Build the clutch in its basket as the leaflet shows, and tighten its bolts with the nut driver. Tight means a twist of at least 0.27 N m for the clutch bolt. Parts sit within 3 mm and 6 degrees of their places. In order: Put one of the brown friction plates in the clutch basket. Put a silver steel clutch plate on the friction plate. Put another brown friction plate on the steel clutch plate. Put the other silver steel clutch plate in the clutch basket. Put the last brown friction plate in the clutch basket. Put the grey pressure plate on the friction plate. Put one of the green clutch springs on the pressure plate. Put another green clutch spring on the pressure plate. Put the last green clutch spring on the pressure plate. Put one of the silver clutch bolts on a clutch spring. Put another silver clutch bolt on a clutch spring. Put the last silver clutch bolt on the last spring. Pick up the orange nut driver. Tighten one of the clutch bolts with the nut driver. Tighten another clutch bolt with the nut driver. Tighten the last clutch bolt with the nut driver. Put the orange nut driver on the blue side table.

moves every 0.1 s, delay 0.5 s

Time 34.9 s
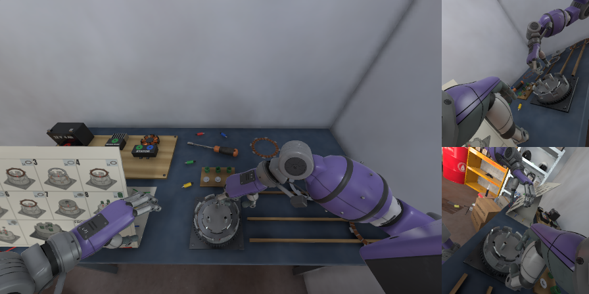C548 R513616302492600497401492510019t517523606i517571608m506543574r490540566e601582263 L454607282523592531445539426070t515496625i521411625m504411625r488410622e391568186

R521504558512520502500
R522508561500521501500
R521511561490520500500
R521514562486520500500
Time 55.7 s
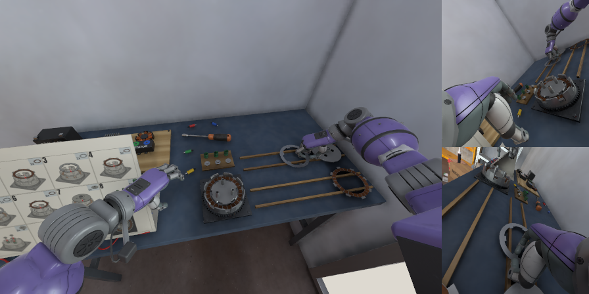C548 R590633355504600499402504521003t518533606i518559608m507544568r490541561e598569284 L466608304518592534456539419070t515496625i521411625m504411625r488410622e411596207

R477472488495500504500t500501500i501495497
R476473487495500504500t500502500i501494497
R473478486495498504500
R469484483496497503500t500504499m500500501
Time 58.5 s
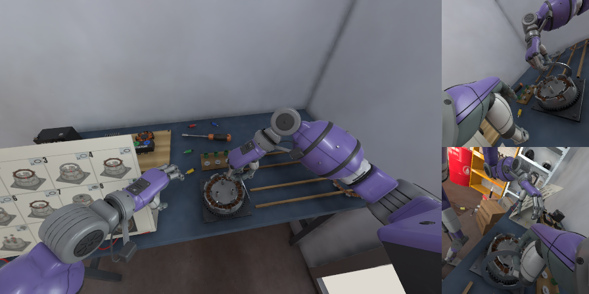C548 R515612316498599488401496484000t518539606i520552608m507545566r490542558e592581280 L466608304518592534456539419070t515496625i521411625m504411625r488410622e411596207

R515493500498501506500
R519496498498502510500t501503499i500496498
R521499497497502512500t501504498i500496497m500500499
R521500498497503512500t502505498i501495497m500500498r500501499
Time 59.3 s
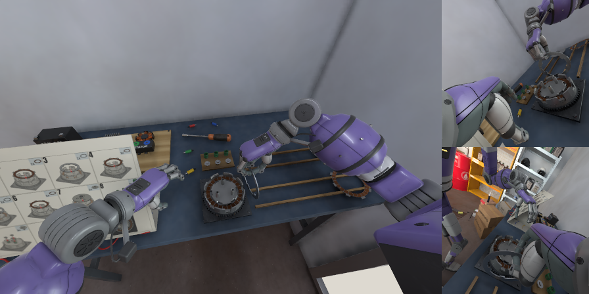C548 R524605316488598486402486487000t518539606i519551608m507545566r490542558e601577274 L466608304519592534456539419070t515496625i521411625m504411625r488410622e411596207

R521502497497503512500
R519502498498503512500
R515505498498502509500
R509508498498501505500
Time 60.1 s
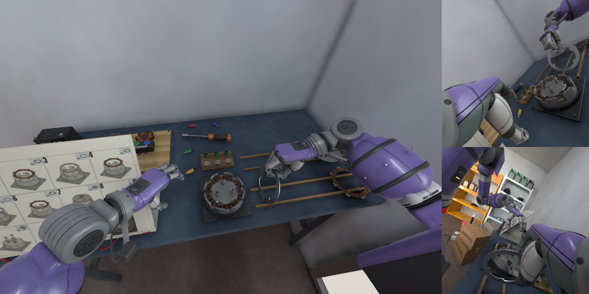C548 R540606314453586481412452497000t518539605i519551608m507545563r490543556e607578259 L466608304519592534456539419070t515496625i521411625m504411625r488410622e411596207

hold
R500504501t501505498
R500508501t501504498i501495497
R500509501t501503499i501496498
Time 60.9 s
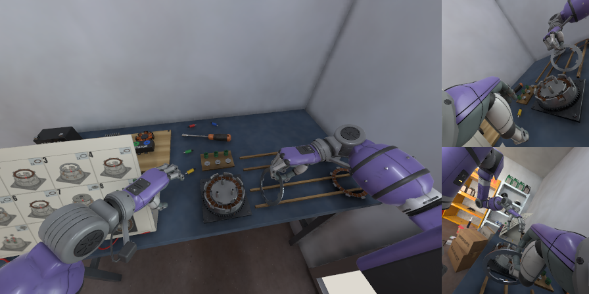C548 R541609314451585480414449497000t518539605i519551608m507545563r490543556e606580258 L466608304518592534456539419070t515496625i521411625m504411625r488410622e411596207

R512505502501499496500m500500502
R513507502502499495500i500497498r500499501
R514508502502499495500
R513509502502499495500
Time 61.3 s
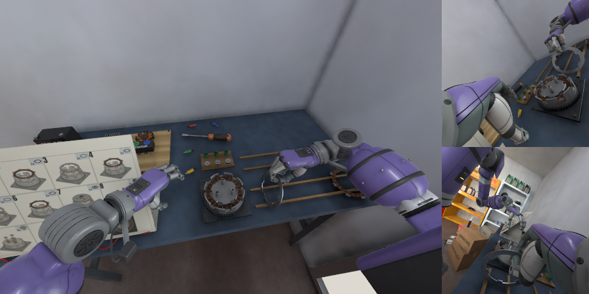C548 R542612314451585480414449497000t518539606i520551608m507545563r490543556e606580258 L466608304518592534456539419070t515496625i521411625m504411625r488410622e411596207

R510508502502499495500t501503499r500500501
R506505501m500500501
hold
R500500500
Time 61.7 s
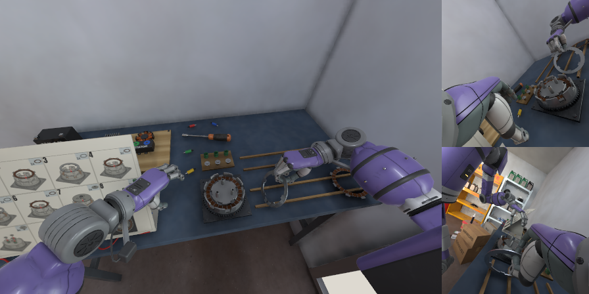C548 R548615315456588482411455495000t518539606i519551608m507545565r490542558e607579258 L466608304518592534456539419070t515496625i521411625m504411625r488410622e411596207

hold
hold
hold
R502504500501500498500t500502499i500499499
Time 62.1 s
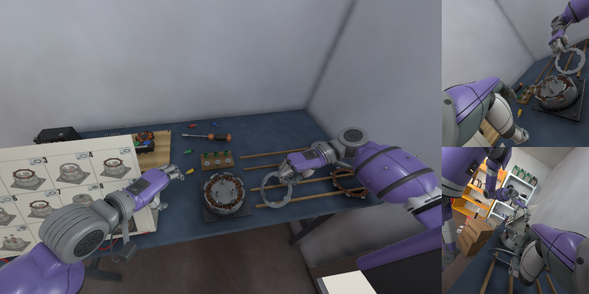C548 R551617315460590483409459493000t518538607i519551608m507544566r490542558e608578258 L466608304518592534456539419070t515496625i521411625m504411625r488410622e411596207

R505507500502500497500t499500500i500499500
R506509500502499495500t500499500i500501500
R506508501503499493500t501499500i500502500
R506510501504499491500t501498499i500502500
R506511500504499490500t500498499i499503500
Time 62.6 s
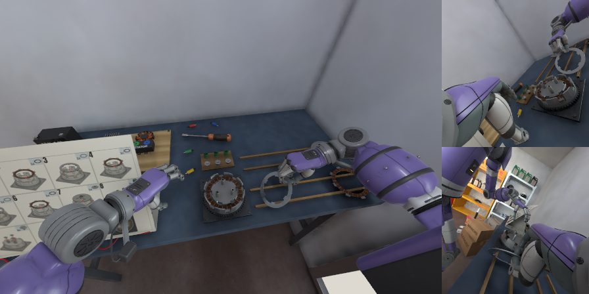C548 R551617315461591483409460493000t518538607i519552608m507544566r490542558e608578258 L466608304518592534456539419070t515496625i521411625m504411625r488410622e411596207

R505513500504498490500t499492499i498511500m500499503r500499503e505493501
R505514501505498489500t499488499i498515499m500499505r500499505
R504514501505498489500t499490501i499511500m499499505r500499505
R504513500505498490500t499495500i499504500m499500505r500499504
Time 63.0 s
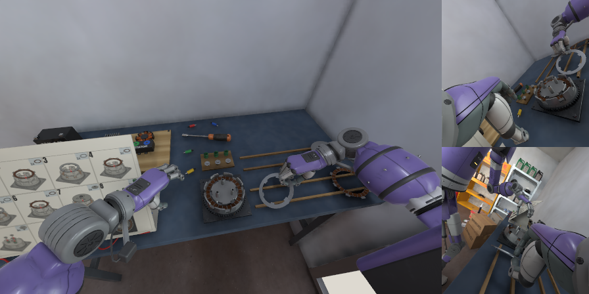C548 R554621316470594487406468490000t518535607i519554608m507545566r490542558e609576258 L466608304518592534456539419070t515496625i521411625m504411625r488410622e411596207

R504513500505498490500t499500500
R504513500504499490500t500501499
R504511501503499492500t500502500r500500501
R505509501503499493500t500503500
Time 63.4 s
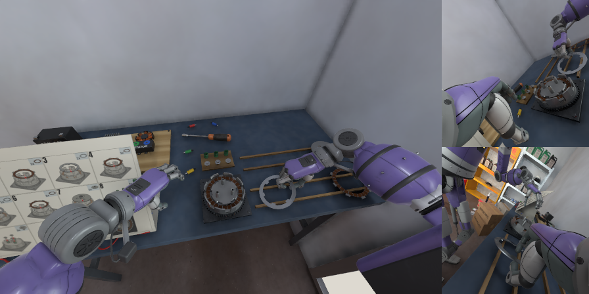C548 R556627316485599492402484486017t517524606i517568607m507543571r490541563e610574259 L466608304518592534456539419070t515496625i521411625m504411625r488410622e411596207

R508508502502499495500m500500501
R510506502502500497500
hold
R503501500
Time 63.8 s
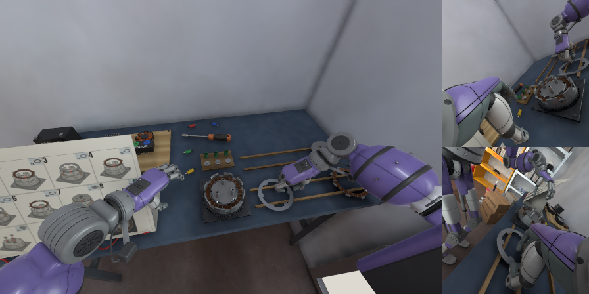C548 R559632316498600498401498484017t517524606i517568608m506543574r490540565e611573259 L466608304518592534456539419070t515496625i521411625m504411625r488410622e411596207

hold
hold
hold
R498500499500502500500i500499500
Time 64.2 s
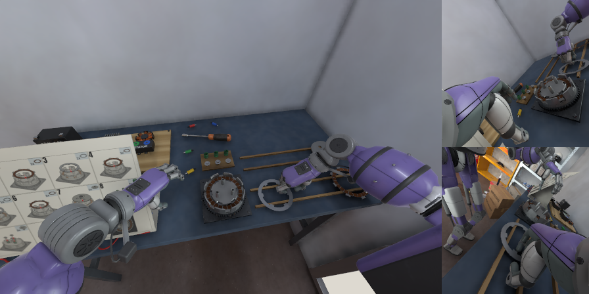C548 R562635317503600501401503483015t517526606i517568608m506543574r490540566e611572258 L466608304518592534456539419070t515496625i521411625m504411625r488410622e411596207

R496501498500504500500
R495501497499506499500
R495501496499506500500
R497501497500504500500
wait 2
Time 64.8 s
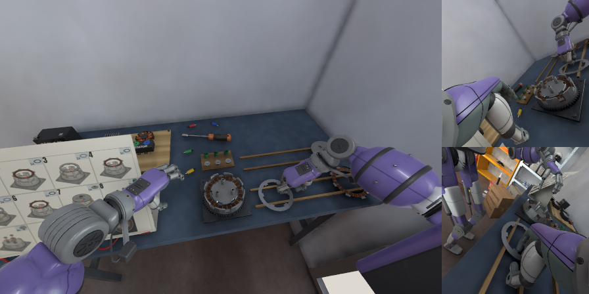C548 R562635317503600501401503485014t517526606i517568608m506543574r490540566e611572258 L466608304518592534456539419070t515496625i521411625m504411625r488410622e411596207

hold
Rt501505500i501495500
hold
Ri501495500
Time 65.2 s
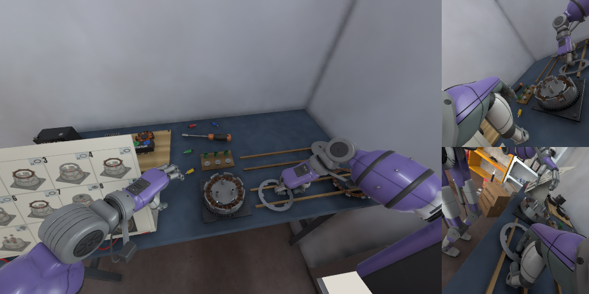C548 R560635316504600500400504492014t517526606i517567608m506543574r490540566e612572256 L466608304518592534456539419070t515496625i521411625m504411625r488410622e411596207

Ri500495500
Rt500501500i500495500
Rt500502500i500495500
Rt500499500i500499500
Rt500501499i500497498m500500499r500500499
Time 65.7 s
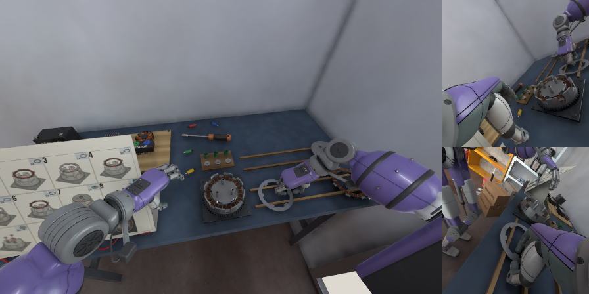C548 R560635316504600500400504492008t517531606i518563608m506543574r490540566e612572256 L466608304518592534456539419070t515496625i521411625m504411625r488410622e411596207

Rt501505497i501495496m500500497r500500497
Rt501506497i501494497
Rt500503499i500497499m500500497r500500497
Rt500501499i500498499m500500497r500500497
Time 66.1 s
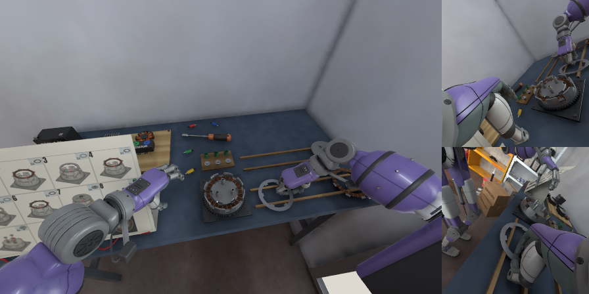C548 R560635316504600500400504492005t517531606i518559608m506543574r490540566e612572256 L466608304518592534456539419070t515496625i521411625m504411625r488410622e411596207

Rm500500497
Rm500500497r500501498
hold
R500498500
R500494500
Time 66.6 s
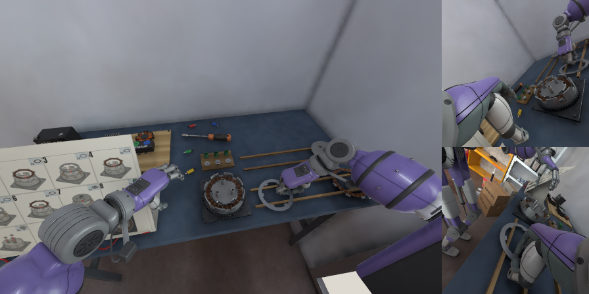C548 R560635316504600500400504492003t518533606i518558607m506543570r490540562e612572256 L466608304518592534456539419070t515496625i521411625m504411625r488410622e411596207

R500491500t500503499i501496499
R500490500
R499487500499500500500
R496484501498500501500t500504498i501494497m500501499r500501499
R492479501497500502500
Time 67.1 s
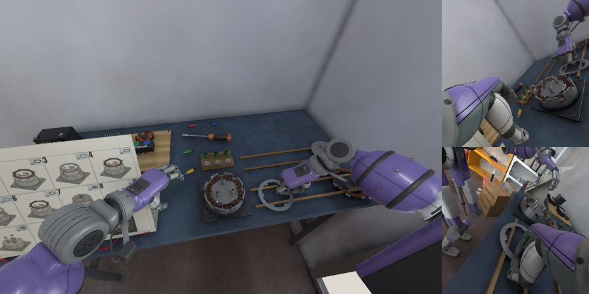C548 R560634316504600500400504492003t518533606i518559607m506543567r490541560e612572256 L466608304518592534456539419070t515496625i521411625m504411625r488410622e411596207

R488473501495500503500t500503499i500494497
R484469501494500503500
R481470501494500503500
R474475501495499503500i501494497m500500501r500499501
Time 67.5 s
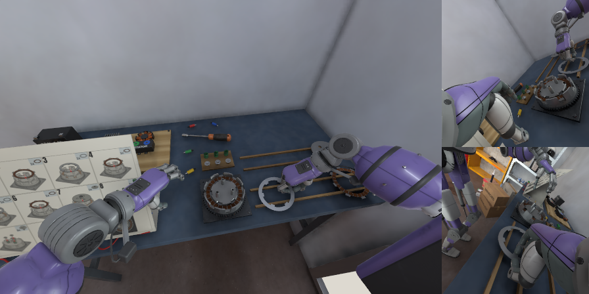C548 R560629316503600499400503492003t518534606i519559608m506544567r490542559e613570257 L466608304518592534456539419070t515496625i521411625m504411625r488410622e411596207

R466481500496498502500
R457488500497498501500
R451495500499497501500
R448500500500497501500
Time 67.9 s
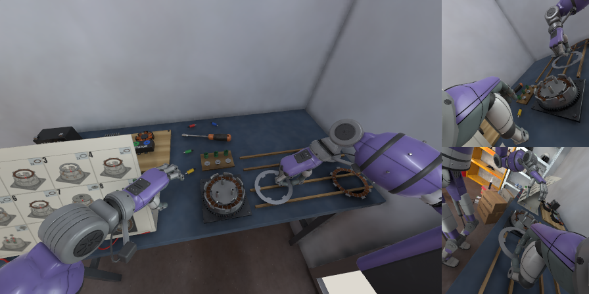C548 R553617316500600492400499492003t518534606i518559609m506544566r490542559e613568262 L466608304518592534456539419070t515496625i521411625m504411625r488410622e411596207

R447501500500497501500
R455501500500498500500
R464501500500498500500
R477500499
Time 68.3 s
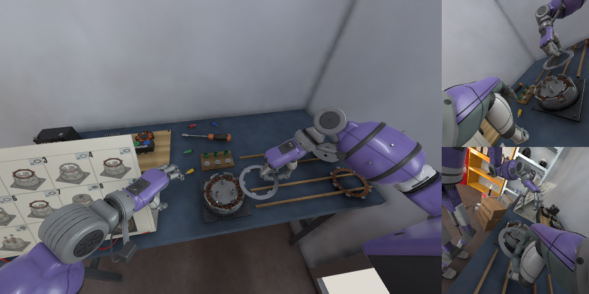C548 R537612316498599487401497489003t518534606i518559609m506544567r490541560e605574270 L466608304518592534456539419070t515496625i521411625m504411625r488410622e411596207

R490500499
R498500500
hold
hold
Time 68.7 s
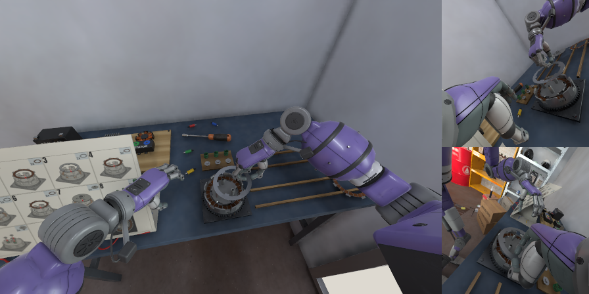C548 R518612316499599487401497485003t518534606i518559609m506544567r490541560e592581279 L466608304518592534456539419070t515496625i521411625m504411625r488410622e411596207

hold
R500508500499498502500
R501517500499497503500
R501520500499498503500
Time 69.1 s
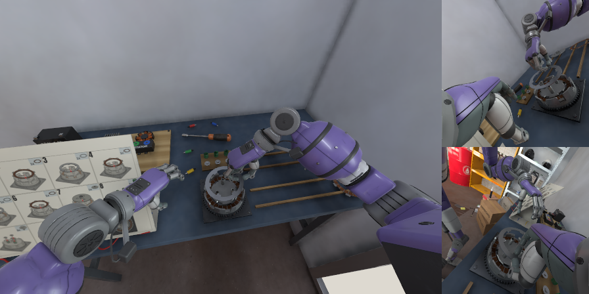C548 R515612316499599487401497485003t518534606i518559609m506544567r490541560e590582280 L466608304518592534456539419070t515496625i521411625m504411625r488410622e411596207

R500516500499499501500t500502500i501494496m500500501
R499514500
R500514500
R500514500
R501513500
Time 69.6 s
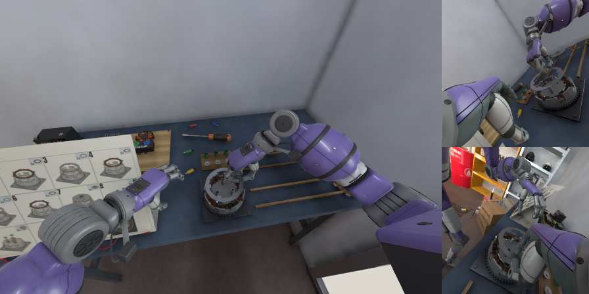C548 R515617316496599486402494482003t518534606i518559609m506544567r490541560e590584278 L466608304518592534456539419070t515496625i521411625m504411625r488410622e411596207

R500508500
hold
hold
R500500500
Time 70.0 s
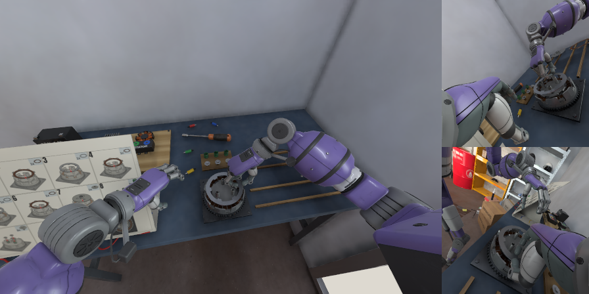C548 R515623316496599485402493482003t518533607i518558608m506544568r490541560e589585277 L466608304518592534456539419070t515496625i521411625m504411625r488410622e411596207

hold
hold
hold
R499494500501500496500
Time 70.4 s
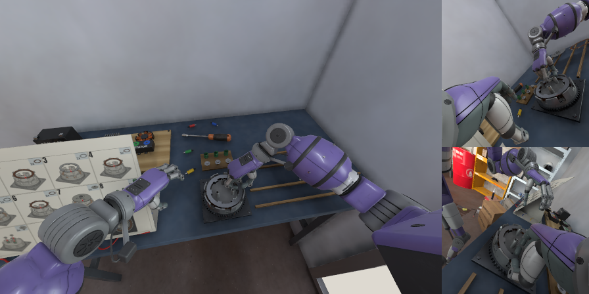C548 R515626316496599485402493482003t518533607i518558608m506544568r490541560e589586276 L466608304518592534456539419070t515496625i521411625m504411625r488410622e411596207

R499491500502500492500
R499497500502500492500
R499506500
R499507499
hold
R500500500
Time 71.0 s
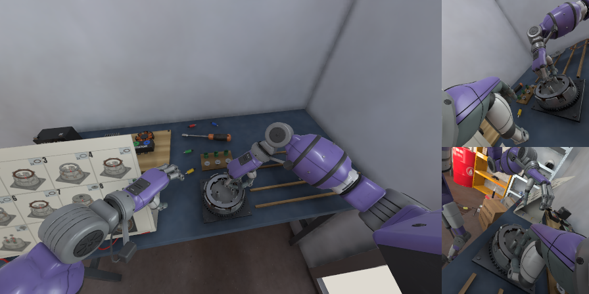C548 R515624316501599487402499482003t518533607i518558608m506544568r490541560e588585278 L466608304518592534456539419070t515496625i521411625m504411625r488410622e411596207

hold
hold
Rt500502499i501497498
R500500500t499500500i500499500
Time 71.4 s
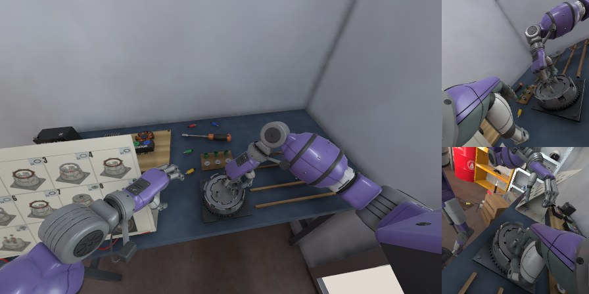C548 R515626316505599488402503482003t518533607i518558608m506544568r490541560e588585278 L466608304518592534456539419070t515496625i521411625m504411625r488410622e411596207

Rt500499500i500501500
Rt500498500i500502500
Rt500497500i499503499
Rt500496500i499503499
Rt500494500i499507499m500500502r500499502
Rt500497500m500499504r500499504
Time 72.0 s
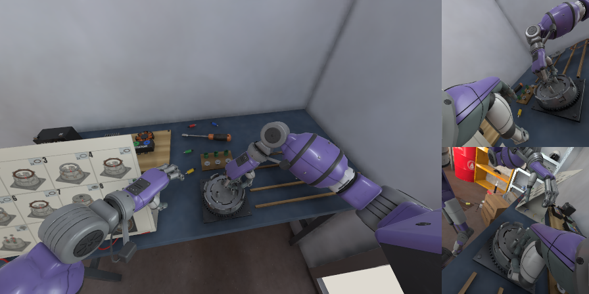C548 R515626316505599488402503482004t517533607i518558609m506544568r490541560e588585278 L466608304518592534456539419070t515496625i521411625m504411625r488410622e411596207

Rm500499505r500499505
Rt500501500i500501500m500500504
Rr500500502
hold
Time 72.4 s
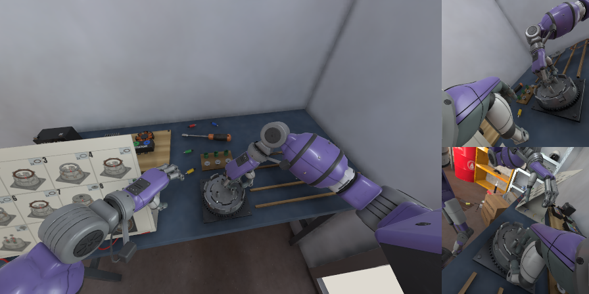C548 R515626316505599488402503482011t518528607i518563608m506544568r490541560e588585278 L466608304518592534456539419070t515496625i521411625m504411625r488410622e411596207

hold
R500488500t499496500i499503500
R502477500501501500500
R512473503504505500500
R525479505507510501500i500501500
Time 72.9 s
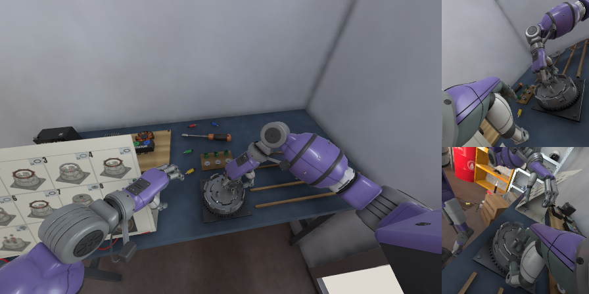C548 R515626316505599488402503482013t518527607i517567607m506544574r490540565e588585278 L466608304518592534456539419070t515496625i521411625m504411625r488410622e411596207

R538486507511516502500
R546494508514519502500
R550497509515521502500e545473454
R550498510516521502500e540471451
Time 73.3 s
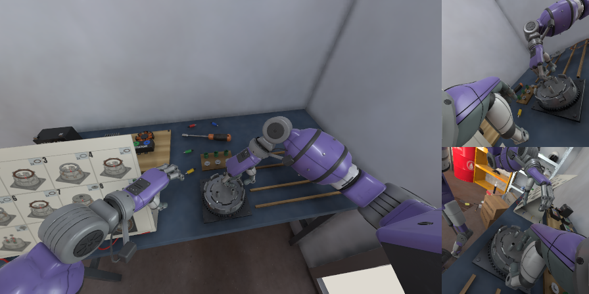C548 R517618316505599490401503484018t517524607i517570608m506544574r490540566e591583279 L466608304519592534456539419070t515496625i521411625m504411625r488410622e411596207

R548498510516521502500e530475451
R549499510516521502500e519487448
R550499510516521502500e507503444
R551501509514522502500
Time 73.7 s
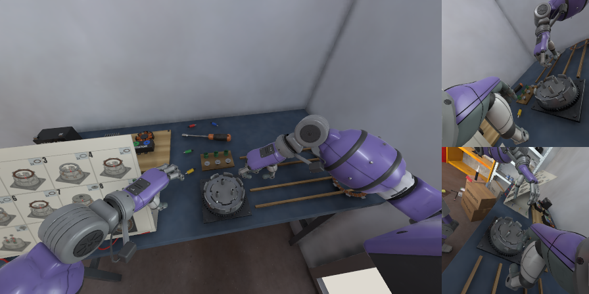C548 R535614320501600507401501511019t517523607i517570608m506544574r490540566e608573264 L466608304519592534456539419070t515496625i521411625m504411625r488410622e411596207

R554503510509523502500
R554506512503524502500
R554509515496525503500
R554511515492525504500
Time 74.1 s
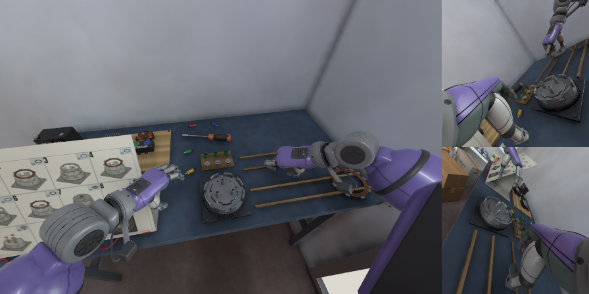C548 R554613326503596529408491538019t517523607i517570608m506544574r490540566e617568243 L466608304519592534456539419070t515496625i521411625m504411625r488410622e411596207

R555512515491525504500
R556512515490525504500
R556512516490525504500
R554512515491524504500
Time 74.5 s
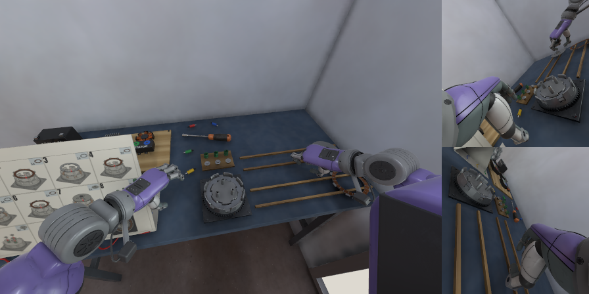C548 R577615331510594533426485566019t517523607i517570608m506544574r490540566e614572231 L466608304519592534456539419070t515496625i521411625m504411625r488410622e411596207

R549514514492521504500
R540516511493517503500
R525519507495511501500
R511520503498505500500
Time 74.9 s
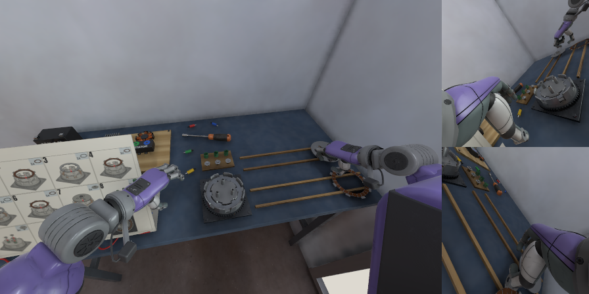C548 R600620336513598515455492589019t517523607i517570608m506544574r490540566e614573235 L466608304518592534456539419070t515496625i521411625m504411625r488410622e411596207

R502514500
hold
hold
R500500500500501500500
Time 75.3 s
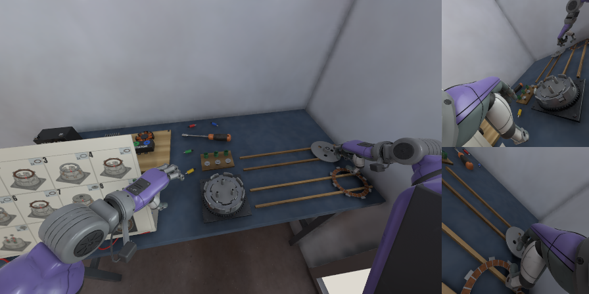C548 R616626340510599502478500598019t517523607i517570608m506544574r490540566e614573243 L466608304518592534456539419070t515496625i521411625m504411625r488410622e411596207

hold
R500500500500500500500
hold
hold
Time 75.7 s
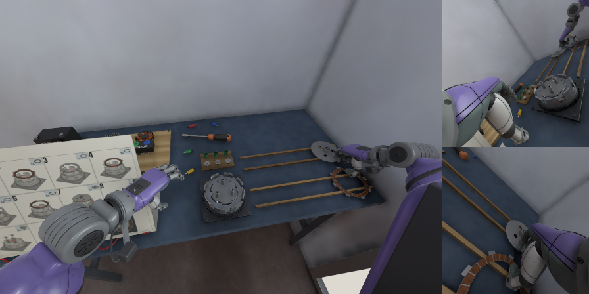C548 R617630341510599502479500598019t517523607i517570608m506544574r490540566e613574243 L466608304518592534456539419070t515496625i521411625m504411625r488410622e411596207

R499505500
R499510500
R500512500
R500510500
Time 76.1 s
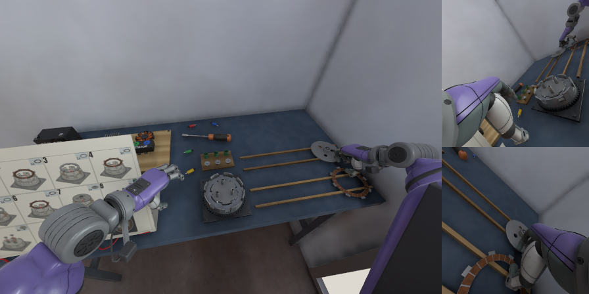C548 R617630341510599502480500598019t517523607i517570608m506544574r490540566e613574243 L466608304518592534456539419070t515496625i521411625m504411625r488410622e411596207

R500506501
R500503500
hold
hold
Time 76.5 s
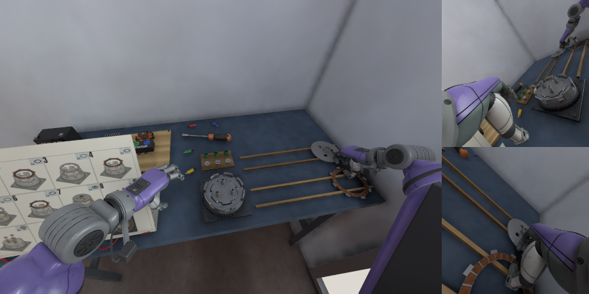C548 R617633340510599502480500598019t517523607i517570608m506544574r490540566e613575243 L466608304518592534456539419070t515496625i521411625m504411625r488410622e411596207

Ri500501501
Rt500503500i500498501
Rt501505500i501496501
Ri501495500
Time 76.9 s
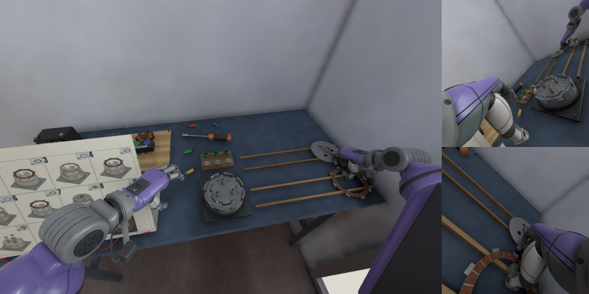C548 R617634341510599503480500598019t517523607i517570607m506544574r490540566e612576244 L466608304518592534456539419070t515496625i521411625m504411625r488410622e411596207

Ri501495500
Rt500502500i500495500
Ri500495500
Rt500502500i500495500
